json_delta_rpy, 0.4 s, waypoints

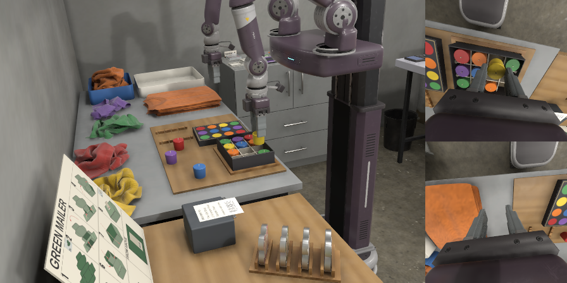R 312 -376 158, 0 1 -100, -11 99 1, 42. L 310 155 108, 0 0 -100, 0 100 0, 39. Base. Camera 746 1337 634, -21 -89 -40, -96 26 -8

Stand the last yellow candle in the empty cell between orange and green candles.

{"right": {"position": {"x": -0.2, "y": 0.1, "z": 0.1}}, "left": {"position": {"x": -1.4, "y": -0.3, "z": -16.6}, "rotation": {"roll": -0.2, "pitch": -0.4, "yaw": -0.5}, "grip": 0.31}}
